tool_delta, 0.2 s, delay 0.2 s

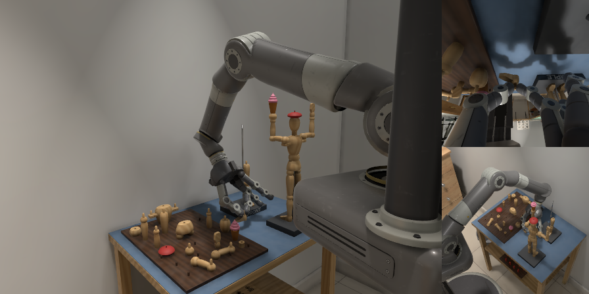R 61 388 934, 40 81 -42, 79 -7 61, 2, tips 0 -14 176, 30 101 174, 0 11 178, -30 107 171. Camera 454, -1 19 98, 100 3 0

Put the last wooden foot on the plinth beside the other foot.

R439474467482502473498t500506498i500495502m500489495r500502499
